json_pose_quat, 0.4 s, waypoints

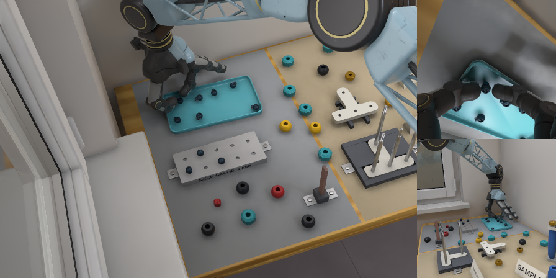R 819 433 795, -3 -11 -99, 59 -80 7, 15, tips 0 -20 158, 30 123 159, 0 18 160, -30 125 157. Base. Camera -47 462 1715, 62 -6 -78, -19 -98 -8
{"arm": {"position": [0.819, 0.433, 0.795], "rotation": [0.046, 0.949, 0.311, -0.031], "gripper": 0.015, "thumb": [0.000, -0.020, 0.158], "index": [0.030, 0.123, 0.159], "middle": [0.000, 0.018, 0.160], "ring": [-0.030, 0.125, 0.157]}, "base": [0.000, 0.000, 0.000]}

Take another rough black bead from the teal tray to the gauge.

{"arm": {"position": [0.818, 0.433, 0.794], "rotation": [0.047, 0.949, 0.311, -0.031], "gripper": 0.003, "thumb": [0.000, -0.014, 0.158], "index": [0.030, 0.125, 0.157], "middle": [0.000, 0.011, 0.160], "ring": [-0.030, 0.124, 0.158]}}
